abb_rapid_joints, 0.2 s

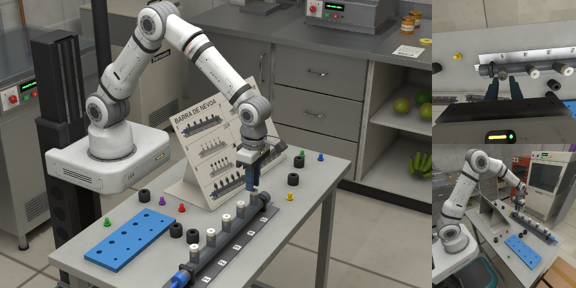R joints 5 32 94 0 54 -5, 621 -47 114, 0 0 -100, 0 -100 0, 23. Torso joints 495. Camera 1303 -1326 987, -47 75 -46, 85 53 -1
MoveAbsJ [4.8,31.7,94.5,-0.2,54.0,-4.9], vmax, fine, tool0;
g_MoveTo 23.0;
Set_torso [494.9];

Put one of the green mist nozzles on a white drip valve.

MoveAbsJ [7.3,27.9,99.8,-0.2,52.5,-7.4], vmax, fine, tool0;
